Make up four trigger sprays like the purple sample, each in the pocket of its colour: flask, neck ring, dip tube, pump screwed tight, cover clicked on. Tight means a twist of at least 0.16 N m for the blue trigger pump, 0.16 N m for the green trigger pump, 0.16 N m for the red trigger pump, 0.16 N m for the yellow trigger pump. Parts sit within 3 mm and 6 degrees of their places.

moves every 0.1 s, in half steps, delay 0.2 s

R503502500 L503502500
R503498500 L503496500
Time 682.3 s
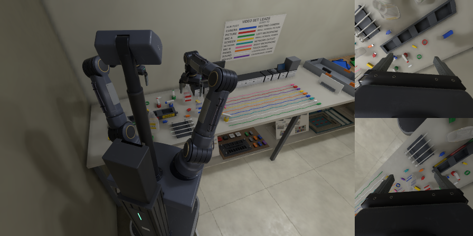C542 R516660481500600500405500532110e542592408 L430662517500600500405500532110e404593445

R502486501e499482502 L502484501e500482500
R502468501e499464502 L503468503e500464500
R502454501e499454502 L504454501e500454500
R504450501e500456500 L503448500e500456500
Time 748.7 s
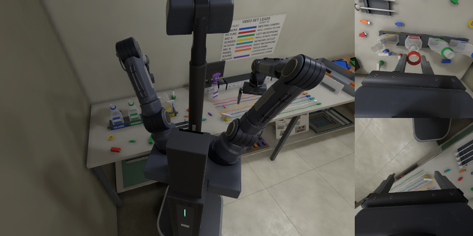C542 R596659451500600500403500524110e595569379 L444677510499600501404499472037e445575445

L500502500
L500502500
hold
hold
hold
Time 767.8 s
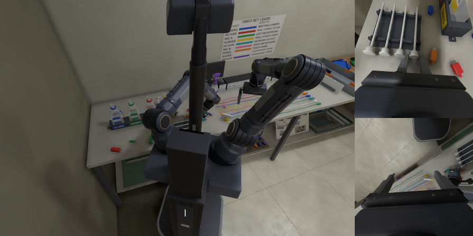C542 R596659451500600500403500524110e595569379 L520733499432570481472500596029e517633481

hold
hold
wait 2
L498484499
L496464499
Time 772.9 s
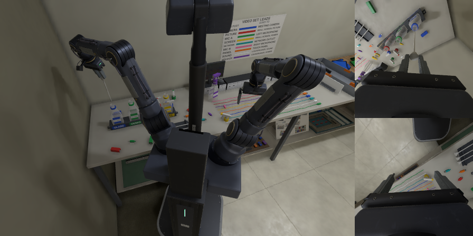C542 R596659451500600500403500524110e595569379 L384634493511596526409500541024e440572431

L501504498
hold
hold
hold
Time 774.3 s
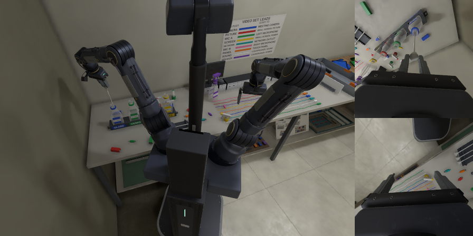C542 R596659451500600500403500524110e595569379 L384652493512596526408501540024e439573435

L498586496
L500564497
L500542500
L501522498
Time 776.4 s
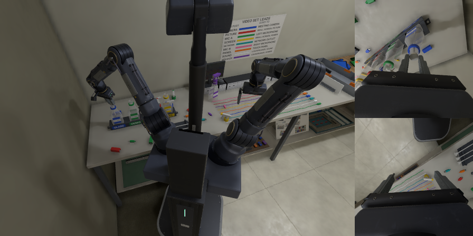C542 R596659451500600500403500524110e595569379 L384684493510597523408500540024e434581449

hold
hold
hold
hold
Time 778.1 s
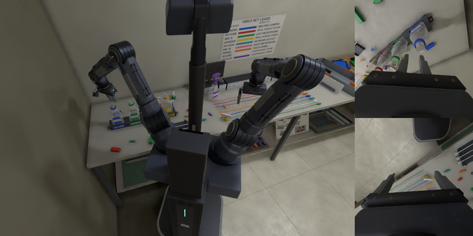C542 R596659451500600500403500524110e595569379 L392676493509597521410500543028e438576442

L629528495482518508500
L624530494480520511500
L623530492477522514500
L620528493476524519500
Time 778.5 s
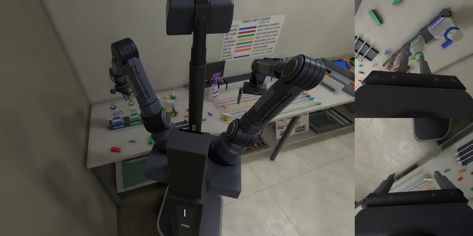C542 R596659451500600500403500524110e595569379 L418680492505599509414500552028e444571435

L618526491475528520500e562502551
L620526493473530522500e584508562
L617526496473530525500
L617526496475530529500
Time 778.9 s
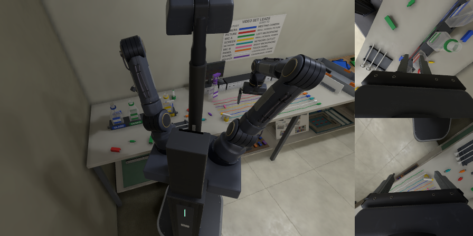C542 R596659451500600500403500524110e595569379 L444685490492599492425499567028e454571442

L613524495478530529500
L617526496479530527500
L616526497482528527500
L619528497485526527500
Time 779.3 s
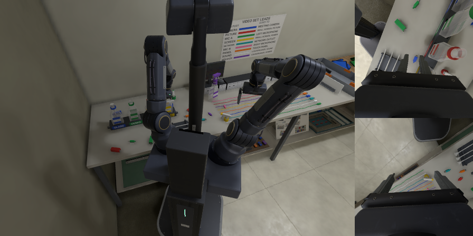C542 R596659451500600500403500524110e595569379 L469691489468592478443499582028e477576455

L615532499488522524500
L616540500490520521500
L613548500493516518500
L609562499494514513500e595588506
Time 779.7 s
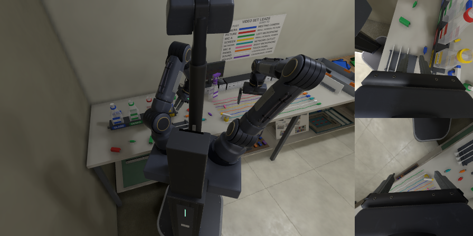C542 R596659451500600500403500524110e595569379 L494696489446581477460500592028e503587461

L595574500496512510500e585596505
L565580501498508509500e564590508
L534576500498506506500
L513562500
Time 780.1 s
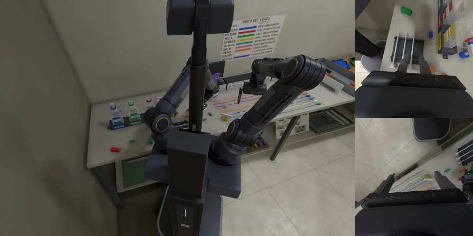C542 R596659451500600500403500524110e595569379 L517709489434573480470500595028e524607462

L502538501
L499518502
hold
L498502499
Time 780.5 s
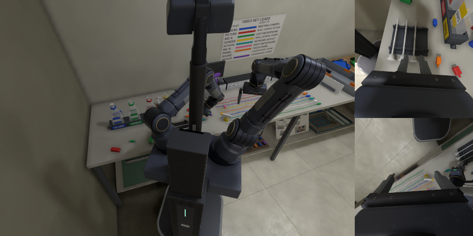C542 R596659451500600500403500524110e595569379 L522721489431570480473500596028e530619464

hold
hold
L497512500
L496524499
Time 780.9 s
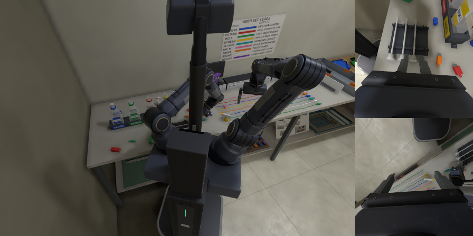C542 R596659451500600500403500524110e595569379 L522722489432571481473500596028e530619465

L496536499
L498542499
L498540499
L498528499
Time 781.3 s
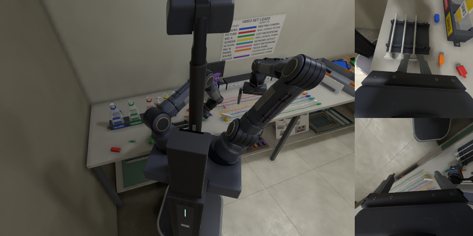C542 R596659451500600500403500524110e595569379 L522727489432570481473500596028e531623465

L498518499501500498500
L498514499
hold
hold
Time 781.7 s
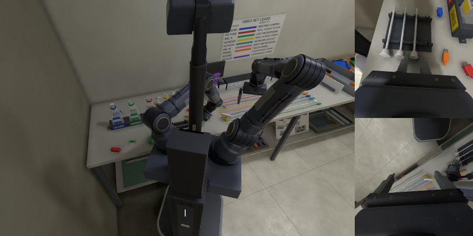C542 R596659451500600500403500524110e595569379 L522733489432571481473500596028e531628467

L500500500500500500494
hold
L500502497
hold
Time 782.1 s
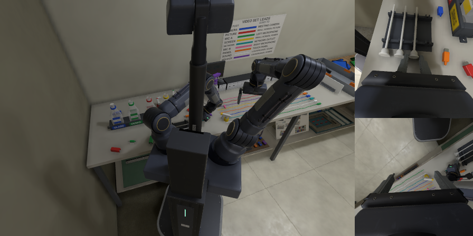C542 R596659451500600500403500524110e595569379 L522733489432571481473500596028e532628467

hold
hold
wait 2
L498484499
L496460499501498498500
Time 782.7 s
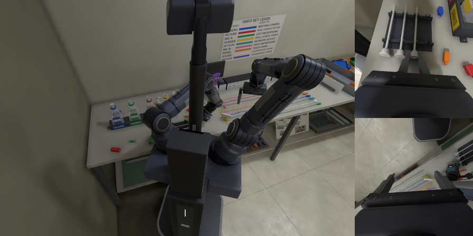C542 R596659451500600500403500524110e595569379 L522733489432571481473500596024e532628467

L482430500502492494500
L463408500504484490500
L441404502506474484500
L424410503509468481500
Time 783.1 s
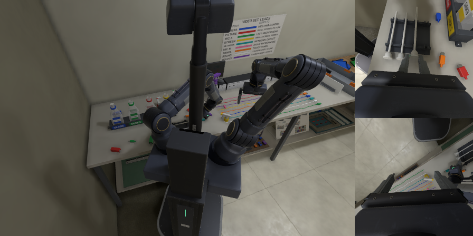C542 R596659451500600500403500524110e595569379 L520725489434572480470500595024e529620466

L415416503512462476500e394390488
L415420503515456473500e385398477
L420428504521450473500
L420430507526444473500
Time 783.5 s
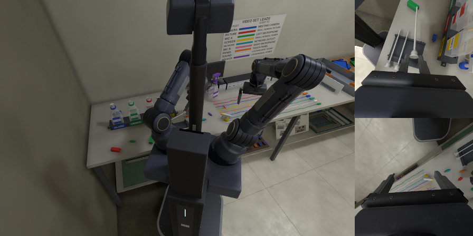C542 R596659451500600500403500524110e595569379 L506705490451582472449499586024e509595465

L425434507531440474500
L427434511535436475500
L430438514540436479500
L432440515543436484500
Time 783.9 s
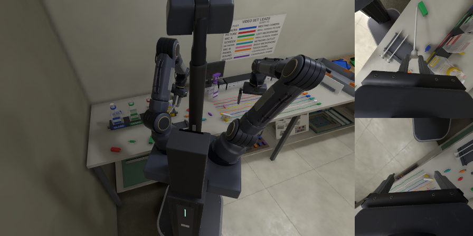C542 R596659451500600500403500524110e595570379 L489690492481595475419499559024e483577456

L430438514543436490500
L426438515544434495500
L426440515544436501500
L422438514543436505500
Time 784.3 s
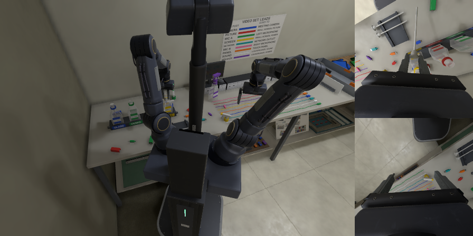C542 R596659451500600500403500524110e595570379 L474676495500600502401500514024e460568435

L416434515541438511500
L409426517541438517500
L405422515537442521500
L397416512533444523500
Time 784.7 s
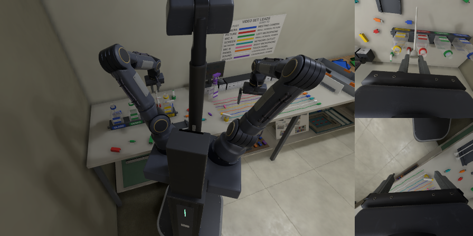C542 R596659451500600500403500524110e595570379 L457662498490595531406501467024e435572416

L394414509527450524500
L393414508523458522500
L394420506517466520500
L401432504511472518500e497502492
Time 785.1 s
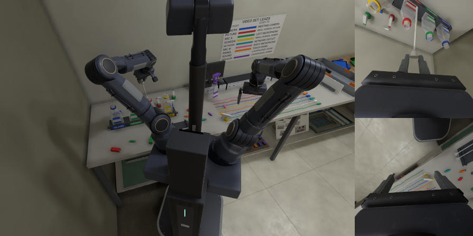C542 R596659451500600500403500524110e595570379 L436645501462582543426501433024e425577408

L420466504507480514500
L442500503505486510500
L470520501503492505500
L490526499
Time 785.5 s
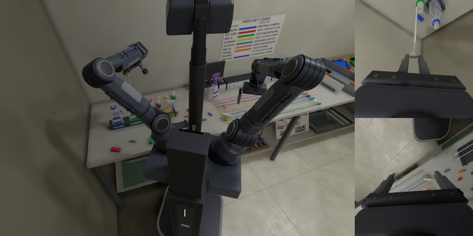C542 R596659451500600500403500524110e595569379 L416632502445573541441501419024e424578405

L500518500
L501508498
hold
L500502500
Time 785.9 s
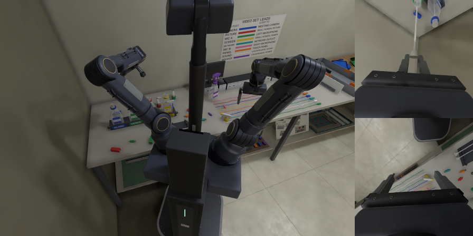C542 R596659451500600500403500524110e595569379 L412636503442571540444501417024e426576406

hold
hold
L498508499500500503500
L498516499500500506500
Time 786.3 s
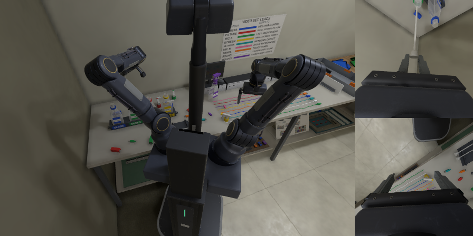C542 R596659451500600500403500524110e595569379 L412636503442571540444501417024e427576406

L500528500
L500540500
L500560500
L501578498
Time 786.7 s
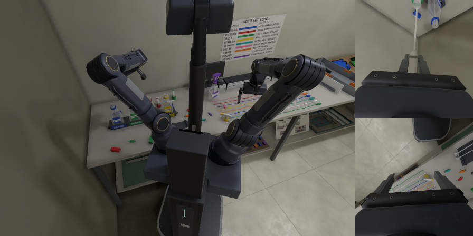C542 R596659451500600500403500524110e595569379 L411640503440569540444499417024e428575407

L501596498
L503600500502500501500
L503596497
L503588497
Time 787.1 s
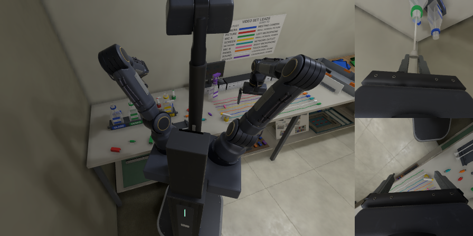C542 R596659451500600500403500524110e595569379 L411658503439569540444499417024e438571416

L503566497e564504576
L501544498e541506551
L501524498e517504526
Le503500508
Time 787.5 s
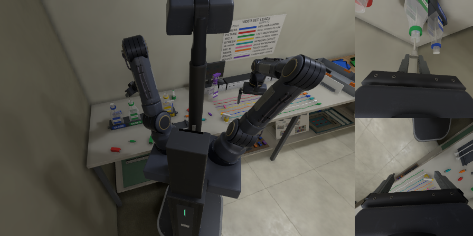C542 R596659451500600500403500524110e595569379 L412674503439569540444499417024e455569435

L500502497
L498502499498500499500
L498502499
hold
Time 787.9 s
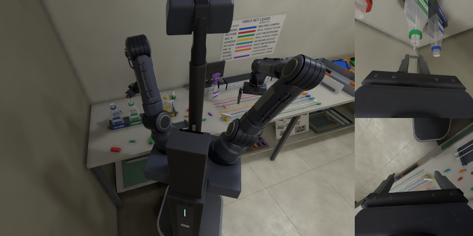C542 R596659451500600500403500524110e595569379 L412676502439569540444499417024e457569439

hold
L500512497501500498500
L500522497
L498526499
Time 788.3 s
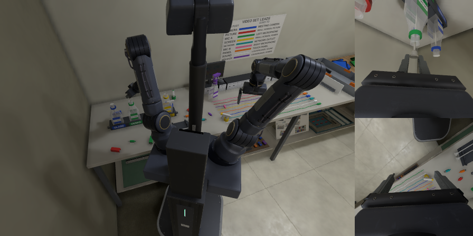C542 R596659451500600500403500524110e595569379 L412676503440569540444499417024e457569439

L498524499
L501522498
L501520498
L501514498
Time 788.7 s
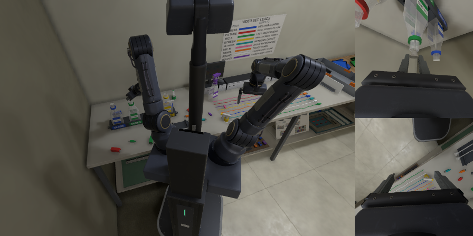C542 R596659451500600500403500524110e595569379 L412681502440569540444500417024e459571444

L498508499500500500511
hold
hold
hold
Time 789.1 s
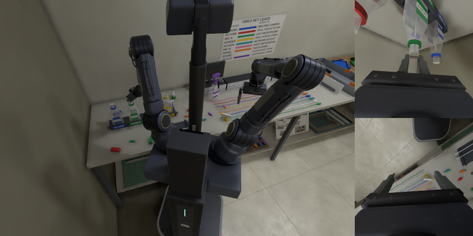C542 R596659451500600500403500524110e595569379 L412683502440569540444500417024e459572447

hold
hold
hold
hold
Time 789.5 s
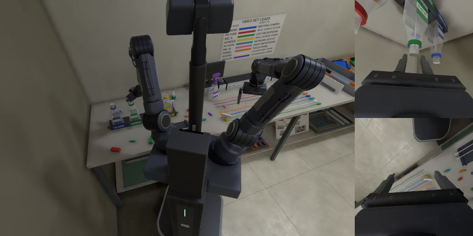C542 R596659451500600500403500524110e595569379 L412683502440570540444500417035e459572447

hold
hold
hold
L501486498500500500493
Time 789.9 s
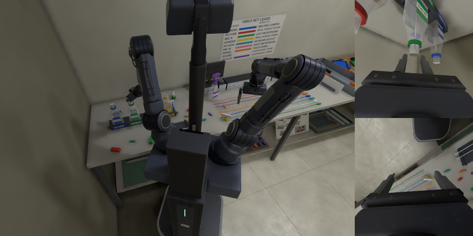C542 R596659451500600500403500524110e595569379 L412683502440569540444500417035e459572447

L507470498500502497500e495484456
L531466495498510496500
L560474491494516492500
L593496488489526488500
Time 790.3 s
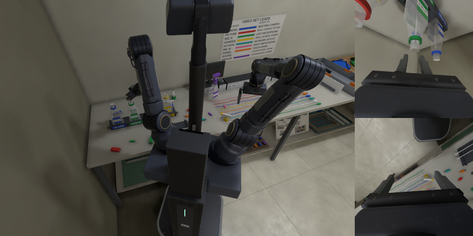C542 R596659451500600500403500524110e595569379 L413679502442570541443500418028e459571443

L614522485485534484500
L621536483480544480500
L615540480476550479500
L606538481472554481500
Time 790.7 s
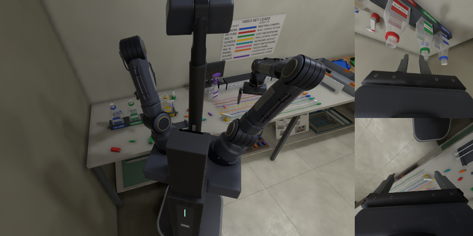C542 R596659451500600500403500524110e595569379 L434679499458579545427499432028e454568431

L598536482469556484500e492504512
L587534482468556485500e483508522
L579532481465556488500e484512531
L577528482464558493500
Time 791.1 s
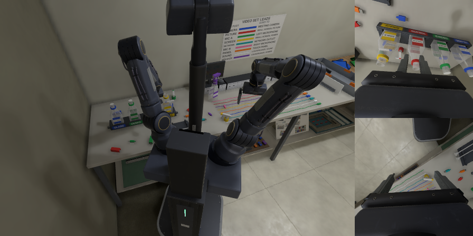C542 R596659451500600500403500524110e595569379 L456686495485592537406499466028e452568431

L579528479460562497500
L582530476457568500500
L579532476456570505500
L576530476458568512500
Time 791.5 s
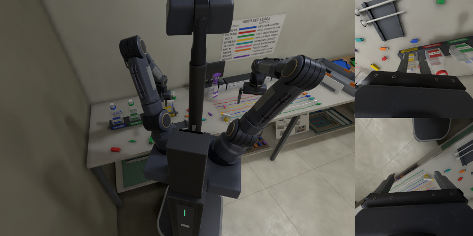C542 R596659451500600500403500524110e595569379 L473692491500599513400499510028e451571440

L578530477460568519500
L579528479466566521500
L581528480469564524500
L585530481474560527500
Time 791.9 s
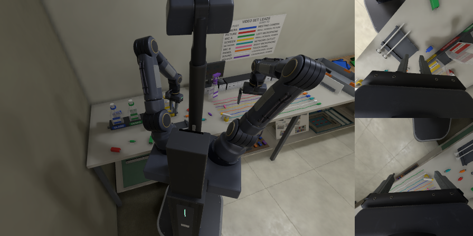C542 R596659451500600500403500524110e595569379 L489698486489598485418500557028e462578458

L589534482479554527500
L597540483483550525500
L597550486489542522500
L586558487493532518500
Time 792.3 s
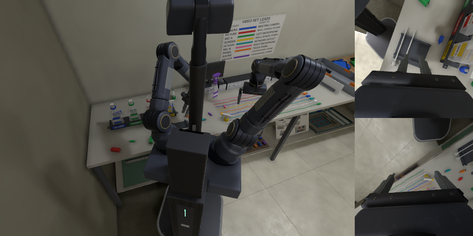C542 R596659451500600500403500524110e595569379 L508705482462590478450500586028e485589471

L559564490495524515500
L532562493498516509500
L513546498
L503528500
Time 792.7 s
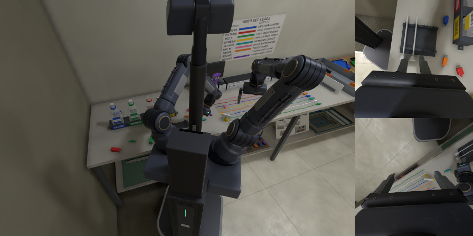C542 R596659451500600500403500524110e595569379 L524717480445582483471500596028e509606474

L497514500
hold
hold
hold
